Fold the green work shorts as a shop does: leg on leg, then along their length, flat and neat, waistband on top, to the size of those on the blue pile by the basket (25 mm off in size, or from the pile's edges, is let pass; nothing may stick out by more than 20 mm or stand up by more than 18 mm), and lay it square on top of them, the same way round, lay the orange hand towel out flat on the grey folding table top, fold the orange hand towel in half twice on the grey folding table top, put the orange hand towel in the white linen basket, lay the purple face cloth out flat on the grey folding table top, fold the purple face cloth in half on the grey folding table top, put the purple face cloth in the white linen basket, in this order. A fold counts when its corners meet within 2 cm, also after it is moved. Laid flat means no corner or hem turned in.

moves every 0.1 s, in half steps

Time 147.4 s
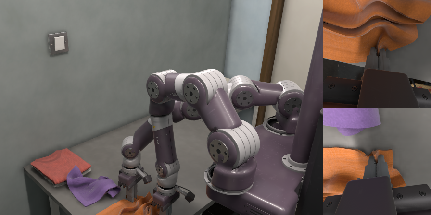C526 R478725508500600500555500583005e532624507 L511726480500600500562500578005e507599485

hold
L501502498
hold
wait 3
Re498506499 Le490506512
R504504498 L501502498
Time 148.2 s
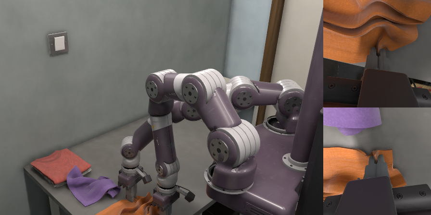C526 R478725508500600500556500583004e532624507 L511726480500600500562500578005e506599486

R506496502 L503494500
R509484505502502501500 L506482502500502500500
R512470510502506501500 L509468508500504500500
R514454515502508501500 L512456510500504500500
R517446520502510501500 L512448513500506500500
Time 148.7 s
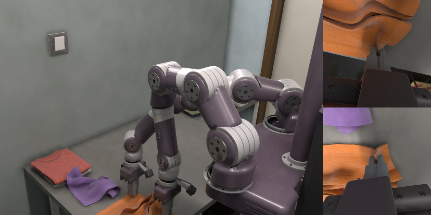C526 R480718510499600501559500581004e532615508 L513719482501600500564500577005e508593487

R519442524502512501500 L513444516500508500500
R520442525502514501500 L513442516499508502500
R522442527502514501500 L511444515499510502500
R522444527502514501500 L511446515500510500500
R521446528503516503500 L510448513500510500500
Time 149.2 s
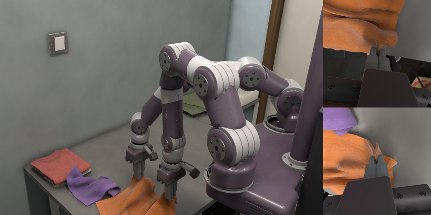C526 R485703517497600502569500573004e535598512 L515704486500600500570500571005e516578485

R522450530503516503500 L507450514500512500500
R524452531502516501500 L508454515500512500500
R525456532502516501500 L507456517500512500500
R524456534503516503500 L504456514500514500500
R524456537503518503500 L502456513500514500500
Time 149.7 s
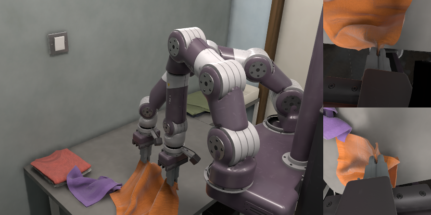C526 R491691526495600505578501562004e541584516 L516692490500600501578500562005e522566481

R525456538503518503500 L503456515499516502500
R527456539503518503500 L503458515499516502500
R527456542502520504500 L501458514500518503500
R526458543502520504500 L501458514502518501500
R526460543502520504500 L500460516502520501500
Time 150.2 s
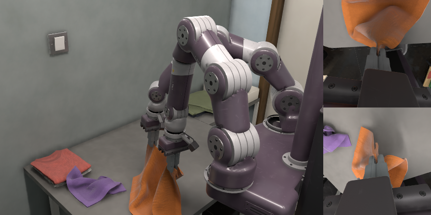C526 R497680538492599508588503548004e548573521 L516680494498600501587501549005e527557475

R529460543503520505500 L498460517502520501500
R532460546503522505500 L498460517500522503500
R532462546503522503500 L497462516500522503500
R530464547502522504500 L496464517502522501500
R530464547503522505500 L496466517502522501500
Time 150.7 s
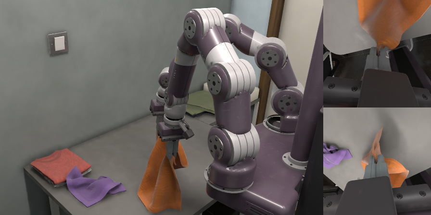C526 R505670551489599511595507530004e557565526 L514670499497600503595502530005e531551470

R532466546503522505500 L494468519502524504500
R533468544502522504500 L494468519502524504500
R535470546500522506500 L495470522502524504500
R535472546500524506500 L493472523502524504500
R536476544499524504500 L493476523502524501500
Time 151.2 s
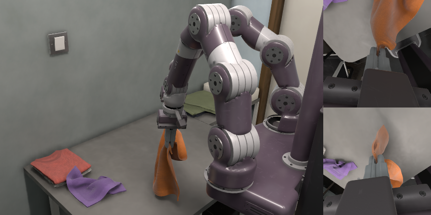C526 R514662563486598515599512510004e566559530 L512663505495600505600505508005e534548467

R537478543499524504500 L493478523502524501500
R538478541499524504500 L493480523502524504500
R541482541499524504500 L492482525502524504500
R541484541499524504500 L489484528502524504500
R541484541499526504500 L487484531502524504500
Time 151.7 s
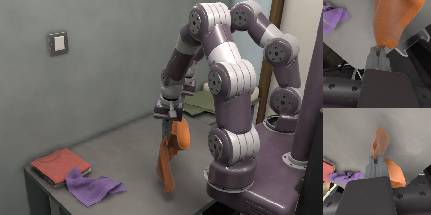C526 R524657575485598516598517488004e573555534 L510658512494600507599507486005e534548468

R540484540499526504500 L486484535502524507500
R543484539498526506500 L483484538503526508500
R544484541498528506500 L480484541502528507500
R544486541498528506500 L478486544502528507500
R544488541498528506500 L478488547502528510500
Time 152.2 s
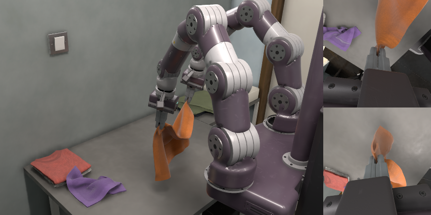C526 R535654586484597517591521464004e580553538 L504655524490599511592513462005e532549471

R546488542498528506500 L477488549502528510500
R547488543498530506500 L473488550504528511500
R546490542498530506500 L471490552504528511500
R547490540499530504500 L470492553502528510500
R544492538499528504500 L471492552503528508500
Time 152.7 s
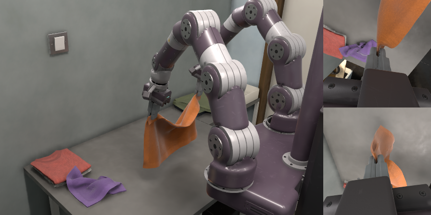C526 R548652599483597519577525441004e587552542 L496652538485598516577522440005e529554478

R539494534499524504500 L474494546503526508500
R533496526499520504500 L480496536503520508500
R525498517499516504500 L486498525503514505500
R515498507 L492498512503508503500
R504498501500504500500
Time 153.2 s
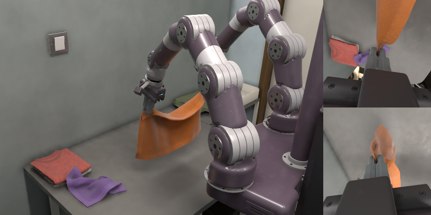C526 R554651604482597519568526431004e590552545 L492652546483597520567526430005e527558483

hold
hold
hold
hold
R500496494
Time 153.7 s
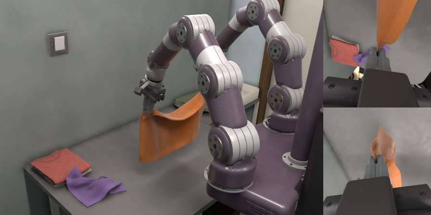C526 R554651604483597519567526431004e590553545 L492652546483597520567526430005e527557482

L500498494
hold
R498498496
hold
hold
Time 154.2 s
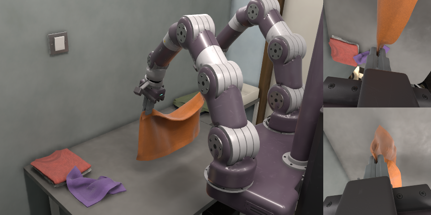C526 R554651604483597519567526431004e590552545 L492652546483597520567526430005e527557482

hold
hold
hold
hold
hold
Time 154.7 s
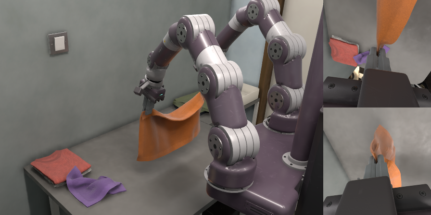C526 R554651604483597519567526431004e590552545 L492652546483597520567526430005e527557482

hold
hold
hold
hold
hold
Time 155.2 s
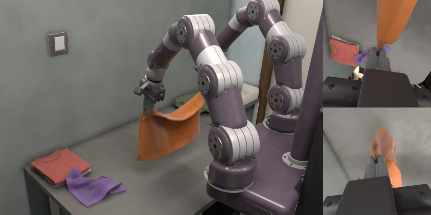C526 R554651604483597519567526431004e590552545 L492652546483597520567526430005e527557482

hold
hold
hold
hold
hold
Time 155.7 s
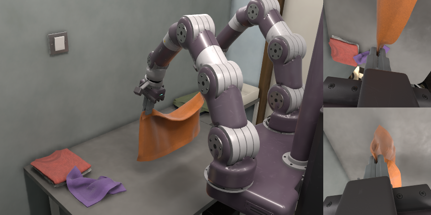C526 R554651604483597519567526431004e590552545 L492652546483597520567526430005e527557482

hold
hold
hold
hold
hold
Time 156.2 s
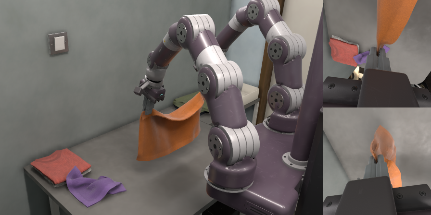C526 R554651604483597519567526431004e590552545 L492652546483597520567526430005e527557482

hold
hold
hold
hold
R498500506502502501500 L493500505502500501500
R491504516503502503500 L487504515503500503500
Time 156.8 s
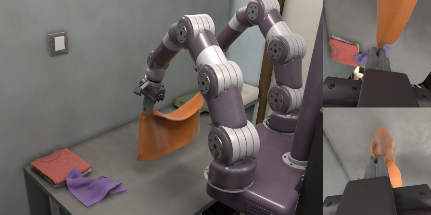C526 R553651605483596520567526431004e590553545 L491652546483596520567527431005e527558483

R484510528505500504500 L481510526505500504500
R480512538506500505500 L474514533506500505500
R476514546508502507500 L469516539508502507500
R474516549509502508500 L465516544509502508500
R475516550509500508500 L464516545509500508500
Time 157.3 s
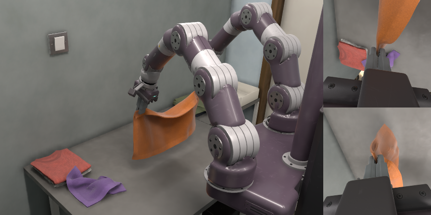C526 R547656616479595524565532432004e586559552 L484656556478594525565533432005e523565489

R475516550509500508500 L464516545509500508500
R474516552511500509500 L464516545509500508500
R474514552511502509500 L465516544509500508500
R475514547509502508500 L466514539509500508500
R478512541509500505500 L470512535508500507500
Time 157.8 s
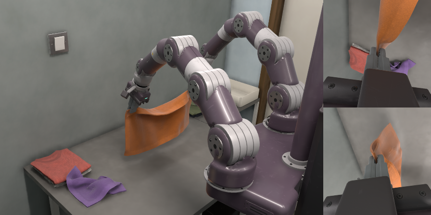C526 R540661630473591531563541434004e583568561 L474662569473591531563541434005e519576496

R482508530509500505500 L476508527506500505500
R487504521506500505500 L484506518506500505500
R495500509 L492500509
hold
hold
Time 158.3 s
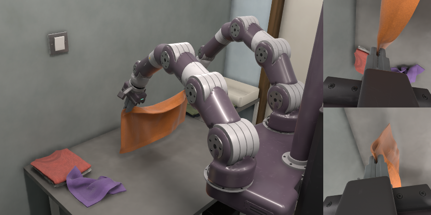C526 R538663635470589534562545436004e581572564 L470663574470589534562545436005e517581498

L501498496
hold
R500498497
hold
R500496497502500501500
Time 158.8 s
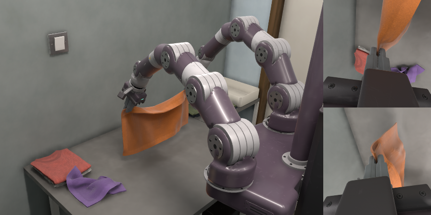C526 R538663635470589534562545436004e581572564 L470663574470589534562546436005e517581498

hold
hold
hold
hold
hold
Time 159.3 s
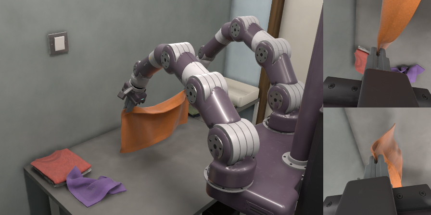C526 R537662635470589534562545436004e581572564 L470663574470589534562546436005e517581498

hold
hold
hold
hold
hold
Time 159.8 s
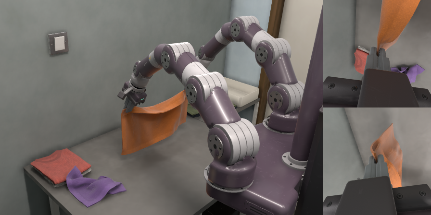C526 R537662635470589534562545436004e581572564 L470663574470589534562546436005e517581498

hold
hold
hold
hold
hold
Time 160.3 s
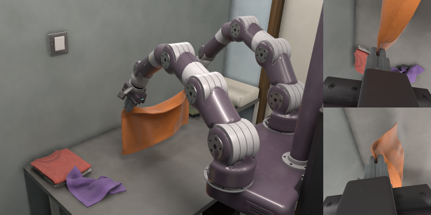C526 R537662635470589534562545436004e581572564 L470663574470589534562546436005e517581498

hold
hold
hold
hold
hold
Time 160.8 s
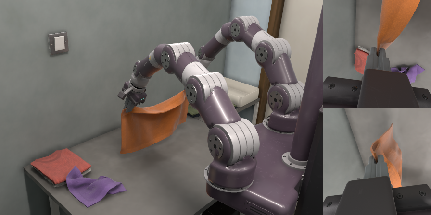C526 R537662635470589534562545436004e581572564 L470663574470589534562546436005e517581498

hold
hold
hold
hold
hold
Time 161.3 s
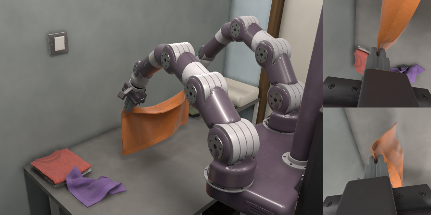C526 R537662635470589534562545436004e581572564 L470663574470589534562546436005e517581498

hold
hold
hold
hold
hold
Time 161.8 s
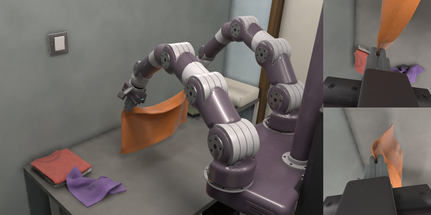C526 R537662635470589534562545436004e581572564 L470663574470589534562546436005e517581498

hold
hold
hold
hold
hold
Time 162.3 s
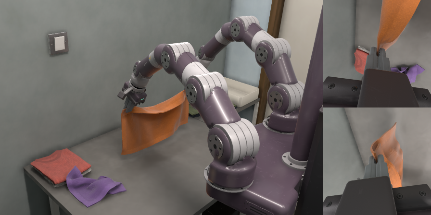C526 R537662635470589534562545436004e581572564 L470663574470589534562546436005e517581498

hold
hold
hold
hold
hold
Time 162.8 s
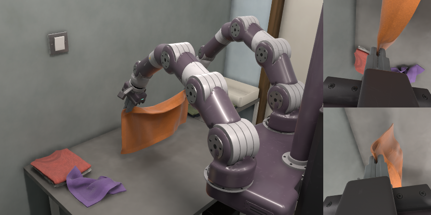C526 R537662635470589534562545436004e581572564 L470663574470589534562546436005e517581498

hold
hold
hold
hold
hold
